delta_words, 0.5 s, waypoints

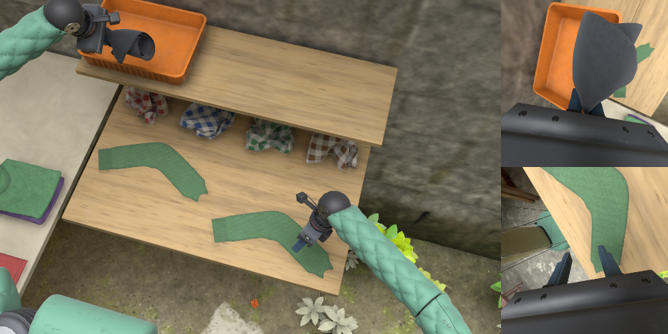R 157 1588 588, -34 93 -11, 54 29 79, 50. L -355 1191 998, 31 88 37, -14 43 -89, 9. Base. Camera 1705, 0 89 46, 100 -1 0

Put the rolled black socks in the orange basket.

R right 15 down 11 near 5 tipaway 7 ccw 21 tipright 3 L left 6 away 41 cw 1 tipleft 1 close 4
